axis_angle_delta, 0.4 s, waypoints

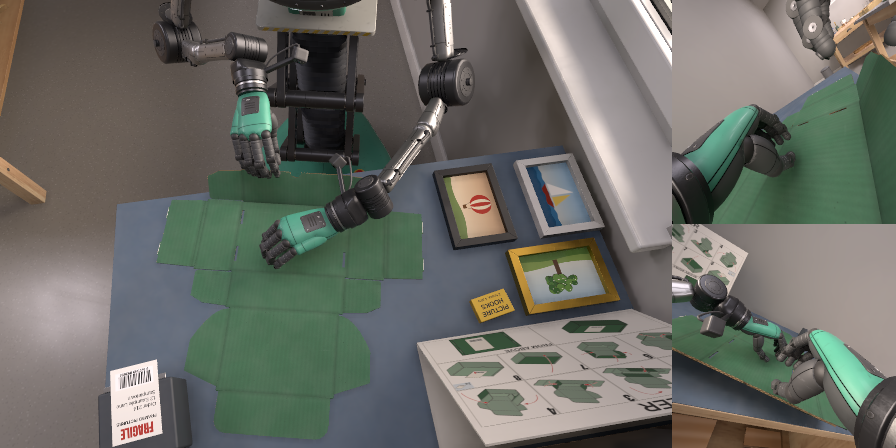R 460 -40 923, 47 24 -85, 87 3 49, 30, tips 15 24 124, 21 70 126, 4 70 125, -12 70 122, -28 71 109. L 601 -27 845, 24 -49 -84, -37 75 -55, 19, tips 15 -30 124, 21 -64 125, 4 -64 125, -12 -65 122, -28 -67 109. Base. Camera 881 113 1626, -40 -3 -92, -8 100 0

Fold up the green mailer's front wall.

right position: -1.9 -0.1 -2.5; rotation: -0.48 -0.79 -0.38 16.2; gripper: 3.0; thumb: 0.0 0.0 0.0; middle: 0.0 -0.1 0.0; little: 0.0 0.0 0.0
left position: -0.2 0.2 -1.1; rotation: 0.75 0.63 -0.23 0.8; gripper: 4.4; thumb: 0.1 2.4 0.2; index: 0.0 0.0 0.0; middle: 0.0 0.0 0.0; ring: 0.0 0.0 0.0; little: 0.0 0.0 0.0
base: 0.0 0.0 0.0
